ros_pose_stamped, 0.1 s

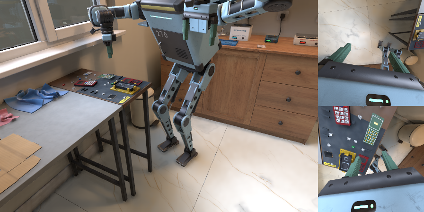R 400 -194 914, 0 1 -100, -59 -81 -1, 61. L 365 416 1093, 0 0 -100, 0 -100 0, 110. Base. Camera 1002 903 1288, -57 -64 -52, -74 68 -3
right_pose: {position: {x: 0.3996, y: -0.1938, z: 0.9142}, orientation: {x: -0.951, y: 0.311, z: 0.002, w: 0.004}}
right_gripper: {position: 0.0615}
left_pose: {position: {x: 0.3652, y: 0.4156, z: 1.0934}, orientation: {x: 1.000, y: 0.001, z: 0.000, w: 0.001}}
left_gripper: {position: 0.1100}
base: {forward: 0.0000, left: 0.0000, turn_left: 0.000}

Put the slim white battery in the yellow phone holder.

right_pose: {position: {x: 0.4234, y: -0.2452, z: 0.8921}, orientation: {x: -0.916, y: 0.400, z: -0.001, w: 0.001}}
left_pose: {position: {x: 0.3653, y: 0.4157, z: 1.0935}, orientation: {x: 1.000, y: 0.001, z: 0.000, w: 0.000}}
base: {forward: 0.0001, left: 0.0000, turn_left: 0.000}
